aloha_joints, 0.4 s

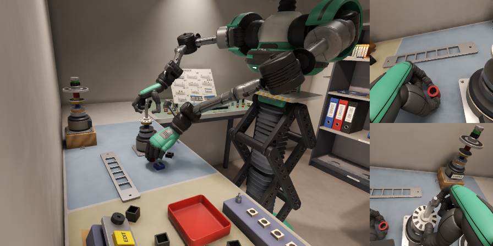R joints 80 56 -103 110 32 -54 111, 519 -173 154, 15 33 -93, 90 -43 -1, 22, tips 16 21 106, 17 71 108, 7 44 74, -10 40 66, -21 39 59. L joints 68 10 -109 71 -158 51 -54, 537 -56 23, 13 -35 -93, -94 -34 0, 8, tips 15 -30 124, 16 -63 125, 7 -45 63, -10 -43 56, -22 -42 51. Torso joints 350. Base. Camera 798 660 408, -46 -83 -31, -88 47 5
[1.182, 0.175, -1.909, 1.233, -2.749, 0.896, -0.941, 0.09, 0.015, -0.030, 0.124, 0.016, -0.063, 0.125, 0.007, -0.045, 0.063, -0.010, -0.043, 0.056, -0.022, -0.042, 0.051, 1.388, 0.980, -1.797, 1.923, 0.551, -0.948, 1.934, 0.23, 0.016, 0.021, 0.106, 0.017, 0.071, 0.108, 0.007, 0.044, 0.074, -0.010, 0.040, 0.066, -0.021, 0.039, 0.059, 0.350, 0.000, 0.000, 0.000]

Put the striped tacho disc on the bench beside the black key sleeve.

[1.172, 0.166, -1.911, 1.212, -2.755, 0.884, -0.939, 0.00, 0.017, -0.041, 0.122, 0.017, -0.052, 0.122, 0.007, -0.045, 0.063, -0.010, -0.042, 0.057, -0.022, -0.042, 0.051, 1.363, 0.919, -1.828, 1.856, 0.502, -0.919, 1.987, 0.19, 0.016, 0.023, 0.106, 0.017, 0.069, 0.108, 0.007, 0.044, 0.074, -0.010, 0.040, 0.066, -0.021, 0.039, 0.060, 0.349, 0.000, 0.000, 0.000]
